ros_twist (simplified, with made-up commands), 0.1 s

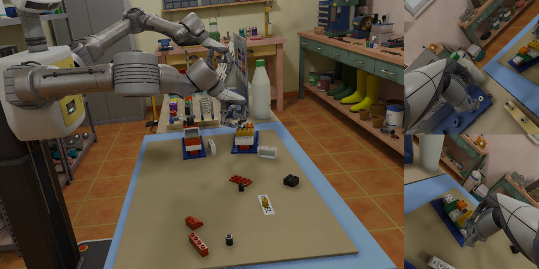R 698 -68 101, -1 1 -100, 98 18 -1, 13, tips 16 30 123, 18 70 124, 7 48 71, -11 46 63. L 684 272 228, 0 0 -100, -98 21 0, 44, tips 14 -21 134, 26 -81 135, 7 -81 135, -11 -44 71. Base. Camera 575 -1170 520, 0 93 -37, 99 -4 -9

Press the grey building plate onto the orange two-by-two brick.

right_twist: {linear: {x: 0.146, y: 0.139, z: -0.003}, angular: {x: 0.01, y: 0.00, z: -1.09}}
right_gripper: {position: 0.000}
right_thumb: {thumb_x: 0.000, thumb_y: 0.010, thumb_z: 0.000}
right_index: {index_x: 0.002, index_y: -0.010, index_z: 0.000}
right_middle: {middle_x: 0.000, middle_y: 0.000, middle_z: 0.000}
right_ring: {ring_x: 0.000, ring_y: 0.001, ring_z: -0.014}
left_twist: {linear: {x: 0.001, y: 0.004, z: -0.002}, angular: {x: 0.00, y: 0.00, z: 0.00}}
left_gripper: {position: 0.044}
left_thumb: {thumb_x: 0.000, thumb_y: 0.000, thumb_z: 0.000}
left_index: {index_x: 0.000, index_y: 0.000, index_z: 0.000}
left_middle: {middle_x: 0.000, middle_y: 0.000, middle_z: 0.000}
left_ring: {ring_x: 0.000, ring_y: 0.000, ring_z: 0.000}
cmd_vel: {linear: {x: 0.000, y: 0.000}, angular: {z: 0.00}}
